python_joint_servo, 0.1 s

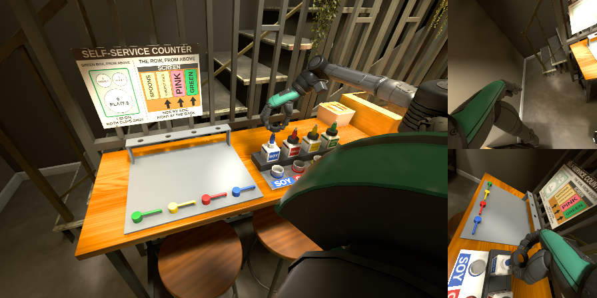R joints 63 96 -66 67 129 -74 -71, 363 -619 183, 0 0 -100, 79 61 0, 35, tips 15 21 124, 24 70 125, 6 71 125, -10 42 56, -22 42 51. L joints 22 118 24 99 118 -92 19, 325 375 537, 0 0 -100, -100 0 0, 96, tips 15 12 123, 21 -106 124, 4 -106 125, -13 -107 122, -28 -104 102. Torso joints 398. Base. Head -45 36. Camera 67 -62 523, 57 -57 -59, -71 -71 1
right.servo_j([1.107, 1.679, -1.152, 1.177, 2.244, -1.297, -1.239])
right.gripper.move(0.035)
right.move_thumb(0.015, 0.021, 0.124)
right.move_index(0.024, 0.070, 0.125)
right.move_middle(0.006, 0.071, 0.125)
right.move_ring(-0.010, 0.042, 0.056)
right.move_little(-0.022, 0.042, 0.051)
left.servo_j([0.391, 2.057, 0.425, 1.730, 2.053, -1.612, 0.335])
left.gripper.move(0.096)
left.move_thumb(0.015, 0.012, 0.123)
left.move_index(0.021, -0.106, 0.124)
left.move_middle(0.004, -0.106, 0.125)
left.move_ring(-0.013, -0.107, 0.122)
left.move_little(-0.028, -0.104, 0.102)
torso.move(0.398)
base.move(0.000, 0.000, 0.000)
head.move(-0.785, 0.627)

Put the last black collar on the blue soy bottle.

right.servo_j([1.101, 1.679, -1.160, 1.180, 2.250, -1.285, -1.244])
right.gripper.move(0.020)
right.move_thumb(0.017, 0.036, 0.121)
right.move_index(0.023, 0.062, 0.124)
right.move_middle(0.006, 0.064, 0.123)
right.move_ring(-0.011, 0.043, 0.056)
